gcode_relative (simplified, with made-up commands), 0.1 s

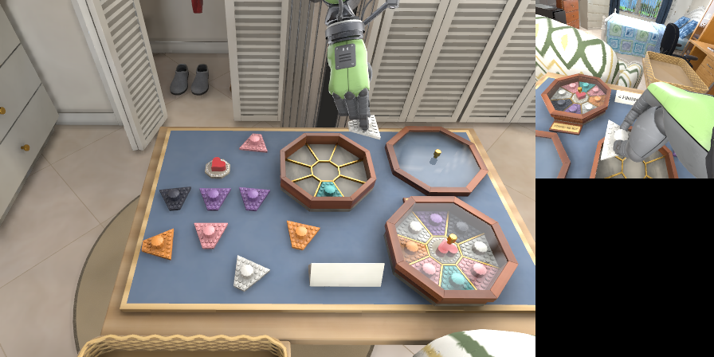R 345 -330 168, 27 23 -94, 66 -75 0, 8, tips 15 30 124, 16 61 125, 7 45 62, -10 43 56. Base. Camera 668 -780 604, -53 39 -75, 58 81 1

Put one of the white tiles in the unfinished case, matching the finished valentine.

G91 G1 X-0.2 Y-0.5 Z-13.1 A0.0 B0.0 C0.0 S0.0
